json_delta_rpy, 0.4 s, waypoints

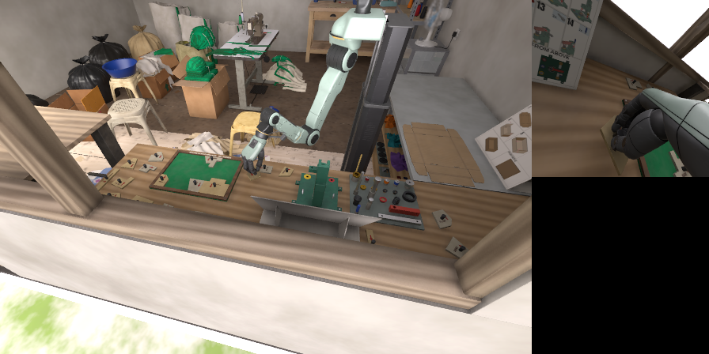R 400 453 87, -1 0 -100, 55 84 -1, 5, tips 19 43 149, 31 68 150, 8 66 150, -13 50 71. Base. Camera 124 1271 886, 19 -69 -70, -97 -24 -2

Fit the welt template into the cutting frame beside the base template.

{"arm": {"position": {"x": 106.2, "y": -39.1, "z": -0.2}, "rotation": {"roll": 0.0, "pitch": -0.7, "yaw": -20.1}, "grip": 0.00, "thumb": {"thumb_x": 0.2, "thumb_y": 6.9, "thumb_z": -2.0}, "index": {"index_x": -0.6, "index_y": -3.6, "index_z": -1.5}, "middle": {"middle_x": -0.3, "middle_y": -3.1, "middle_z": -1.5}, "ring": {"ring_x": 0.0, "ring_y": 0.0, "ring_z": -1.1}}, "base": {"forward": -0.1, "left": 0.0, "turn_left": 0.0}}
